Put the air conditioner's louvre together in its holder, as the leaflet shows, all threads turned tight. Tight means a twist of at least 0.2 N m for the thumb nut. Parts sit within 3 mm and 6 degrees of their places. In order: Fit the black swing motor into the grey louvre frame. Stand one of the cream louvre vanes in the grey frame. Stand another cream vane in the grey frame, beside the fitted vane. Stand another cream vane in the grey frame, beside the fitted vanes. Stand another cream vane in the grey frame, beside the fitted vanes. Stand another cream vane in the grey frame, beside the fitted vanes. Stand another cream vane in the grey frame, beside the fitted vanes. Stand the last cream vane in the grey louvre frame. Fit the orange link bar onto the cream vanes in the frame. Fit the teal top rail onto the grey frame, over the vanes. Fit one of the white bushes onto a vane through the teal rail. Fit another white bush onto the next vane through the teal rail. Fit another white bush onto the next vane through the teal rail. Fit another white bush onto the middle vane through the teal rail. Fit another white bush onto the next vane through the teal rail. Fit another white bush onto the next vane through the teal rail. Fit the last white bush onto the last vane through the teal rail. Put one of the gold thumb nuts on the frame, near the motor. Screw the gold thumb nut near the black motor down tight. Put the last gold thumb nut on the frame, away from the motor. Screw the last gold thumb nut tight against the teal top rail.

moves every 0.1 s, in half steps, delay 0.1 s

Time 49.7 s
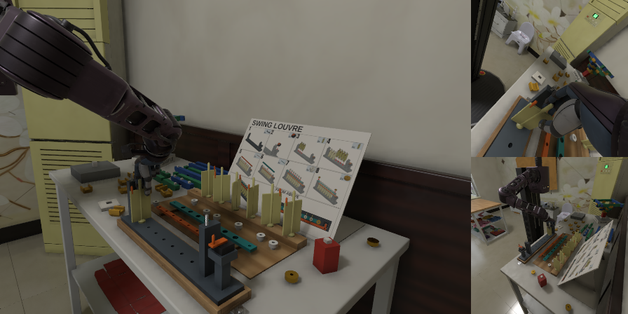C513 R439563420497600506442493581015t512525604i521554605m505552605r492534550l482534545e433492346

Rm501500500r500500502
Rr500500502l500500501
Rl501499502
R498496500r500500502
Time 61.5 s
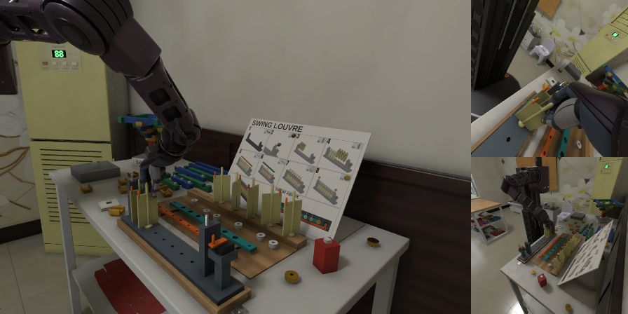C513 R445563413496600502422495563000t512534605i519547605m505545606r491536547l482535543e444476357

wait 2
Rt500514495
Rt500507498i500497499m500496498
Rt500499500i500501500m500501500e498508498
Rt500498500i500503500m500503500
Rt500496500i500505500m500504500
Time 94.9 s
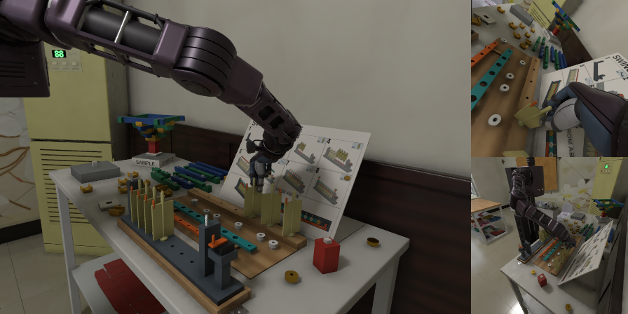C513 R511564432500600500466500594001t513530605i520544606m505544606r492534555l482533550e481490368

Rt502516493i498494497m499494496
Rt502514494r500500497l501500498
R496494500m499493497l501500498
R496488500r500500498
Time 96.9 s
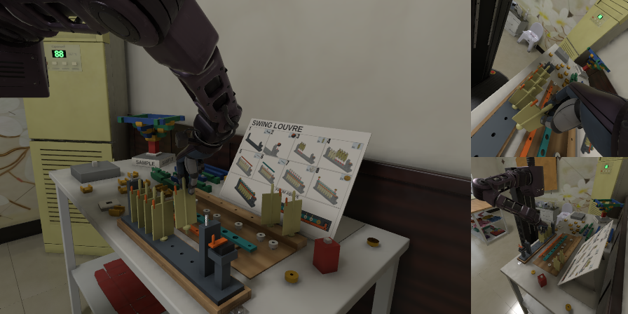C513 R468554396500600501435500576000t513532604i520544605m505544605r492535547l482535543e469477327

R477508483498494500500
R490508493
R498506500
hold
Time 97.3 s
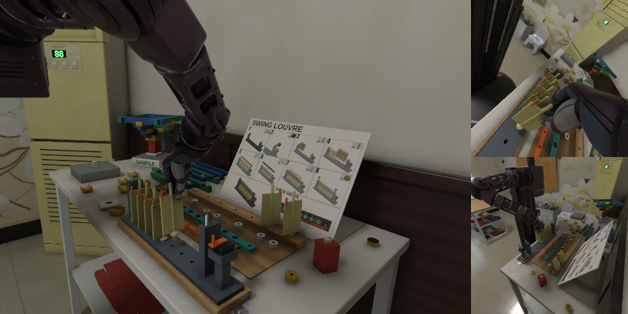C513 R464556392501600500432500574000t513532604i520544605m505544605r492535547l482535543e467476324

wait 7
R500500502
hold
hold
R498500502
hold
hold
R498500502504498504500
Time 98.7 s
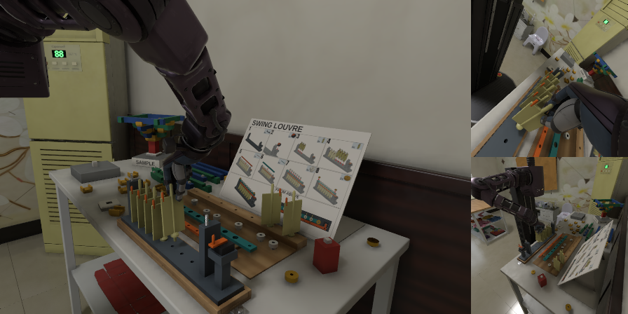C513 R464556392500600500433500574000t513532604i520544605m505544605r492535547l482535543e467476324

R498500500509498511500
R498502498511498513500
R498506498508500508500
R498510500
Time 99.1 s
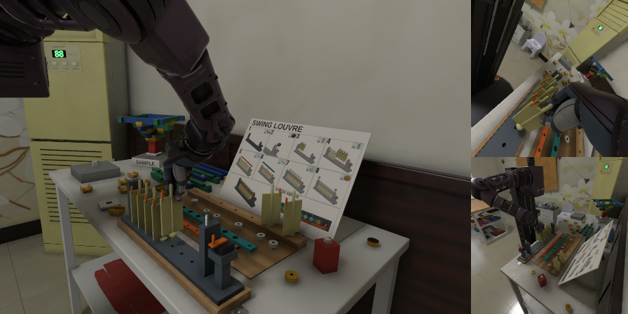C513 R464556392495600505432493573000t512532604i520544605m505544605r492535547l482535543e467476324

R498510502
R498512502
R498512502
R498512502
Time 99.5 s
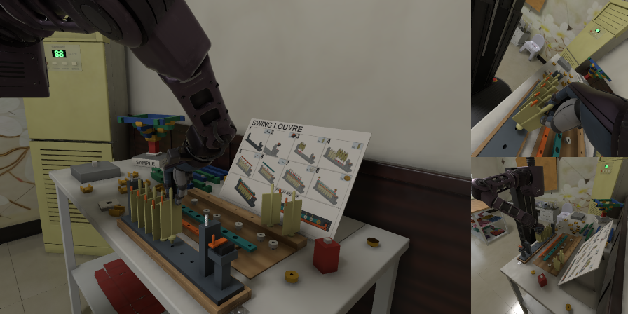C513 R464558392493600506432491573000t512532604i520544605m505544605r492535547l482535543e467477325

R498510502
R498510502
R500512502
R500512502
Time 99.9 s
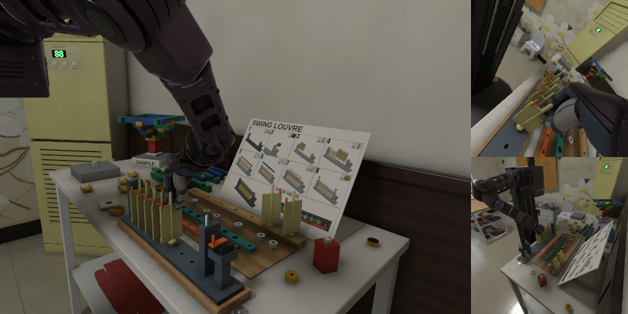C513 R464561392493600506432491573000t512532604i520544605m505544605r492535547l482535543e468478326

R500512502
R498508500
hold
hold
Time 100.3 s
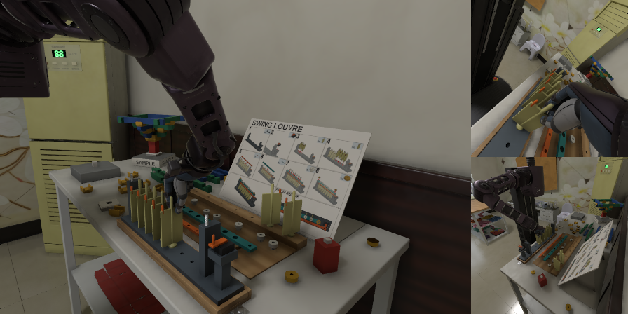C513 R464563392493600506432491573000t512532604i520544605m505544605r492535547l482535543e469479327

Rt501513495m500493495r500501500
hold
Rt501510497i499495498m500495497
Rt500503499i500498499m499498500
Rt500499500i500501500m500501501r500499500
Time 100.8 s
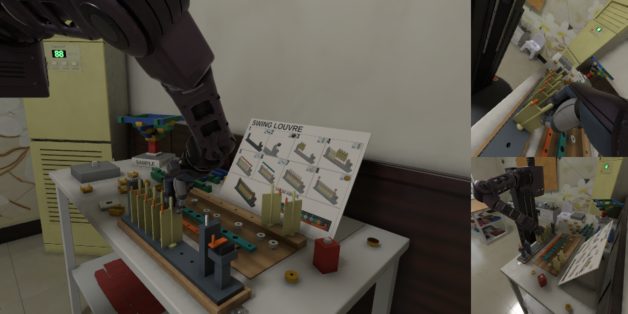C513 R464563392493600506432491573000t512532604i520544605m506544604r492536547l482535543e469479327

Rt500497500i500503500m500503500
Rt500495500i500505500m500505500
Rm499504500
Rt500499500i500505500m499505500r500500501l500500501
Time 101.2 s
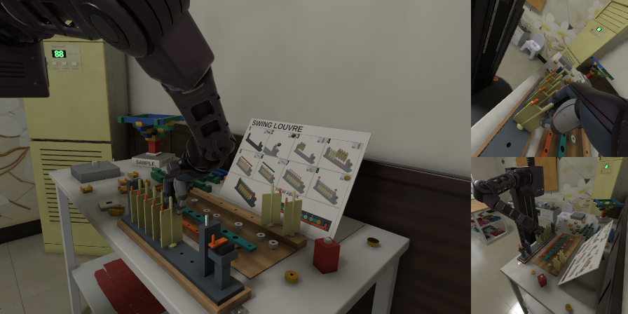C513 R464563392493600506432491573007t512528604i520547605m505548605r492535547l482535543e469479327

Rl501498502
Rt501500500i500503500m500503500r500499505l500498504
Rm501501500r500499504l500499503
Rt500499500
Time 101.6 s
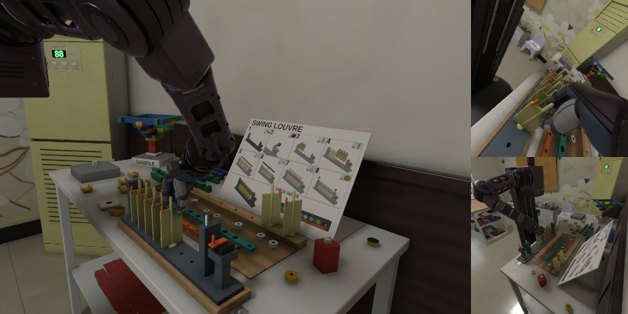C513 R464563392493600506432491573012t513527604i520552605m505552605r492534550l482533546e469479327

Rr500500502l500500501
R498498502l500500501
R498494502r500500502l500500501
R498488502r500500502l501500501
R498480502l501500501
